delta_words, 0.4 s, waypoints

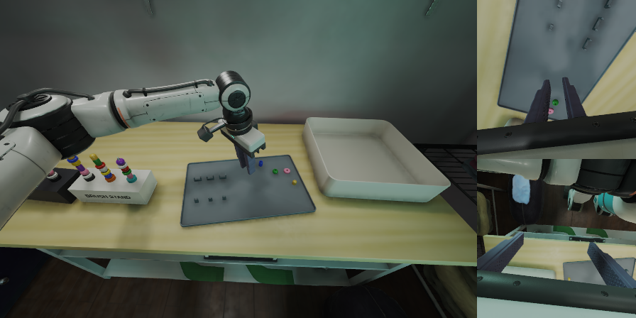R 292 145 18, 0 100 0, -99 0 11, 128. L 29 395 372, 16 98 13, -62 0 79, 24. Base. Camera 500, 0 70 72, 100 0 0

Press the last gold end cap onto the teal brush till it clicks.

R right 0 tipaway 0 L right 157 down 49 away 11 cw 6 close 1 B500500500
